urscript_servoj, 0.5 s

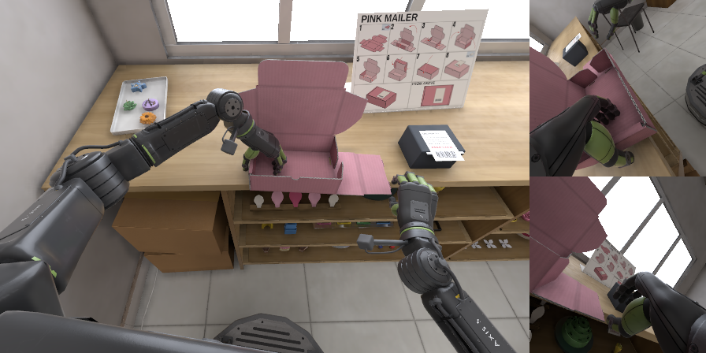R joints -10 37 -21 119 -46 -40 76, 479 -263 853, 72 -9 -69, 68 -7 73, 30, tips 15 24 124, 21 69 125, 4 69 125, -12 70 121, -27 72 109. L joints 59 25 -63 73 80 -70 -45, 529 80 822, -1 12 -99, -14 98 12, 69, tips 15 -2 124, 21 -87 125, 4 -86 125, -12 -82 122, -27 -84 109. Torso joints 410. Base. Head 8 53. Camera 92 10 1371, 60 9 -80, 14 -99 0
servoj([-0.1708, 0.6401, -0.3608, 2.0780, -0.8080, -0.7035, 1.3321]) # right
rq_move(175) # right
set_thumb([0.015, 0.024, 0.124]) # right
set_index([0.021, 0.069, 0.125]) # right
set_middle([0.004, 0.069, 0.125]) # right
set_ring([-0.012, 0.070, 0.121]) # right
set_little([-0.027, 0.072, 0.109]) # right
servoj([1.0291, 0.4373, -1.0978, 1.2669, 1.4033, -1.2300, -0.7913]) # left
rq_move(71) # left
set_thumb([0.015, -0.002, 0.124]) # left
set_index([0.021, -0.087, 0.125]) # left
set_middle([0.004, -0.086, 0.125]) # left
set_ring([-0.012, -0.082, 0.122]) # left
set_little([-0.027, -0.084, 0.109]) # left
set_torso([0.410])
set_base([0.000, 0.000, 0.0000])
set_head([0.1412, 0.9241])

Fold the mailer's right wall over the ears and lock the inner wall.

servoj([-0.2115, 0.5749, -0.3219, 2.0310, -0.9721, -0.6375, 1.4319]) # right
set_little([-0.027, 0.071, 0.109]) # right
servoj([1.0234, 0.4261, -1.1209, 1.2496, 1.3779, -1.2310, -0.7869]) # left
rq_move(78) # left
set_thumb([0.015, -0.005, 0.125]) # left
set_index([0.021, -0.087, 0.126]) # left
set_middle([0.004, -0.087, 0.125]) # left
set_little([-0.028, -0.083, 0.109]) # left
set_base([0.000, 0.000, 0.0002])
set_head([0.1429, 0.9219])
